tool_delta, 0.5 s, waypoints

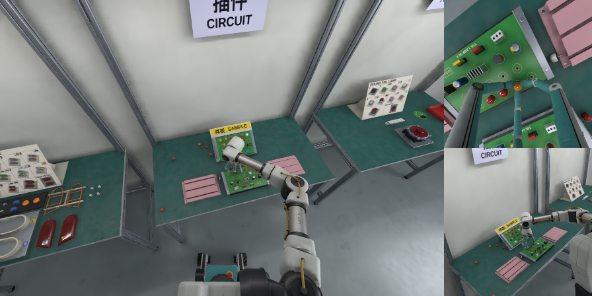R 78 1082 582, 2 100 -1, -70 2 72, 13, tips 0 -13 199, 11 6 199, -12 6 198. Base. Camera 1880, 0 81 58, 100 0 0

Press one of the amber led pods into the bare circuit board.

R498497499500500500531t500531487i460476476m540477476 B500500500
